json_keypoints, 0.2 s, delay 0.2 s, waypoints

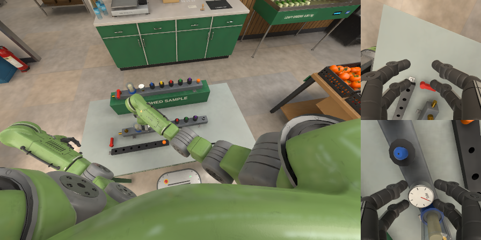R 481 143 898, 1 0 -100, -95 32 0, 41, tips 18 -28 146, 18 29 146, -18 28 147, -18 -28 147. L 356 526 972, 0 0 -100, 95 32 0, 33, tips 18 25 147, 18 -25 147, -18 -24 147, -18 24 147. Base. Head -10 62. Camera 97 -8 1632, 46 -9 -88, -18 -98 0
{"right": {"points": [480.2, 143.3, 1018.2, 509.7, 133.5, 898.3, 451.9, 153.2, 898.0], "thumb": [18.3, -28.1, 146.4], "index": [18.4, 29.1, 146.5], "middle": [-18.4, 28.2, 146.5], "ring": [-18.4, -28.4, 146.6]}, "left": {"points": [355.8, 525.3, 1091.6, 381.5, 534.0, 971.7, 331.0, 517.0, 971.5], "thumb": [18.3, 24.6, 146.8], "index": [18.4, -24.7, 146.9], "middle": [-18.4, -24.4, 146.6], "ring": [-18.4, 24.1, 146.5]}, "base": [0.0, 0.0, 0.000], "head": [-0.179, 1.079]}

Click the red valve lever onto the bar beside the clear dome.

{"right": {"points": [480.5, 140.5, 1045.0, 509.7, 130.8, 925.2, 452.5, 150.3, 924.9], "thumb": [18.1, -28.0, 146.9], "index": [18.4, 28.5, 146.6], "middle": [-18.4, 27.8, 146.7], "ring": [-18.4, -28.0, 146.8]}, "left": {"points": [393.1, 462.7, 1088.6, 412.1, 481.6, 968.7, 374.2, 444.1, 968.6], "thumb": [18.3, 24.5, 146.8], "index": [18.4, -25.0, 146.9], "middle": [-18.4, -25.3, 146.6], "ring": [-18.4, 25.0, 146.5]}, "base": [0.1, 0.1, 0.000], "head": [-0.181, 1.078]}
